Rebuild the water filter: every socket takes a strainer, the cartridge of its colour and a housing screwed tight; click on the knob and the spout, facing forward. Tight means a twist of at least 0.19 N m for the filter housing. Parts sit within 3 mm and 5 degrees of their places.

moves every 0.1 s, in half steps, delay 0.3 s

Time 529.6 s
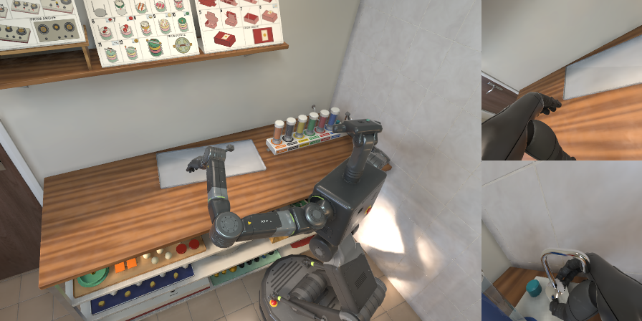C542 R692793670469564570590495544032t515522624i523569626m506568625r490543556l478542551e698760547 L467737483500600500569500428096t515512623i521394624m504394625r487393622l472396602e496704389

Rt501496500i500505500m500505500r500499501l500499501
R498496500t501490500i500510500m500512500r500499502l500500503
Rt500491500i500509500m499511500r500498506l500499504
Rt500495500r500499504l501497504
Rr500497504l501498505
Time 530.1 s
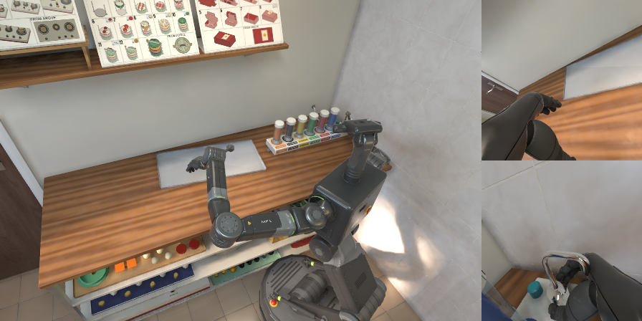C542 R692792670468563571590495544041t515518624i523574626m507573625r490543556l478541552e698760547 L467737483500600500569500428096t515512623i521394624m504394625r487393622l472396602e496704389

Rr500498504l501499503
R498496498t500501500
R507492487l500500502
R515486477r500501501
R522482468r500501501
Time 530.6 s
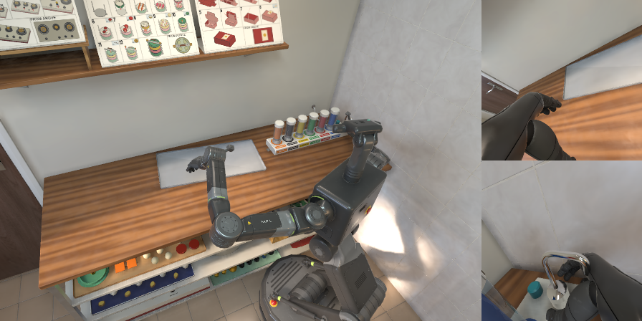C542 R692792670468563571589495544057t515511624i523582626m506582625r490539564l479539558e698760547 L467737483500600500569500428096t515512623i521394624m504394625r487393622l472396602e496704389

R518478465r500501501
R511466459e542482467
R505454452
R501440441
R499434432
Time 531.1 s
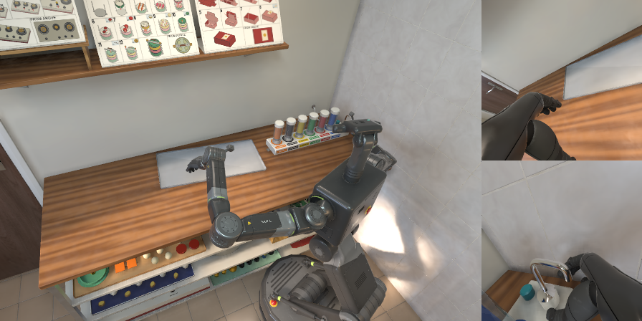C542 R695789665469563571590495544056t515511624i523582626m506582625r490540565l478539560e704759543 L467737483500600500569500428096t515512623i521394624m504394625r487393622l472396602e496704389

R498428428
R496426427
R497428430e525504454
R497430432e521502460
R499442442
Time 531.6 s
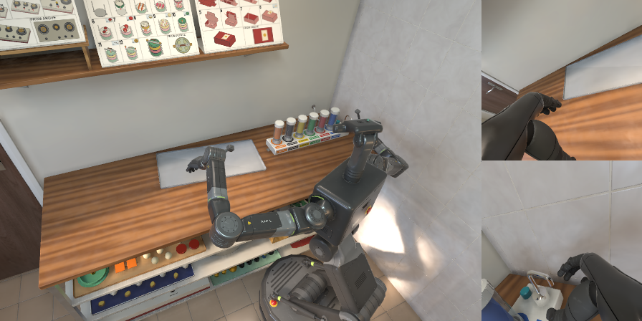C542 R696773648469563571590495544056t515511624i523582626m506582625r490540566l478539560e714757531 L467737483500600500569500428096t515512623i521394624m504394625r487393622l472396602e496704389

R498458456
R499476477
hold
hold
hold
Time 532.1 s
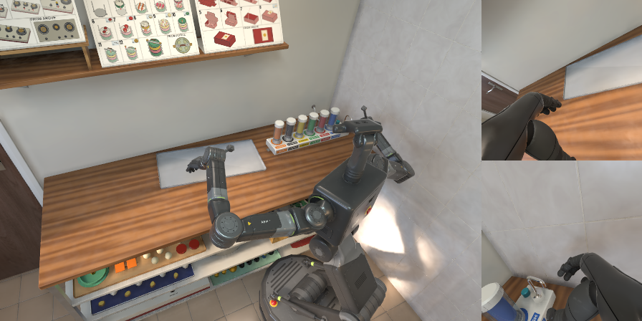C542 R696759634469563571590495544056t515511624i523582626m506582625r490540566l478539560e719758522 L467737483500600500569500428096t515512623i521394624m504394625r487393622l472396602e496704389

hold
hold
R498498502
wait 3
R496518516502498500500
R497538532504498499500
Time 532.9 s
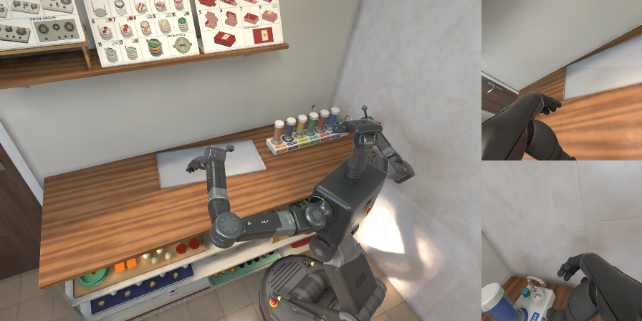C542 R696759634469563571590495544056t515511624i523582626m506582625r490540566l478539560e719758522 L467737483500600500569500428096t515512623i521394624m504394625r487393622l472396602e496704389

R498558547504496499500e490504516
R500566555506496499500e487502522
R499572559506496499500e482506527
R499572559506496499500e474512531
R497568557507496497500e472514535
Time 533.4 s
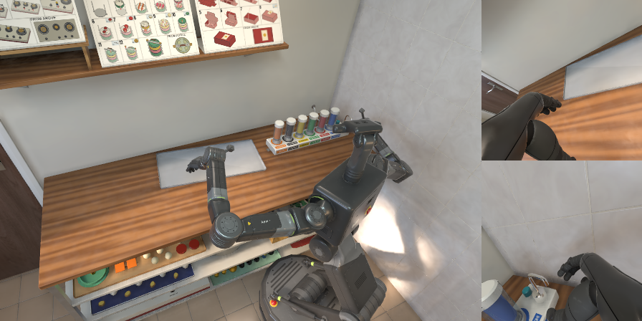C542 R695767641467562571589494546056t515511624i523582626m506582625r490540566l478539560e717759524 L467737483500600500569500428096t515512623i521394624m504394625r487393622l472396602e496704389

R496562554506496499500e467514536
R495550550504498499500e467510538
R493540548e466506540
R492528543
R491520539
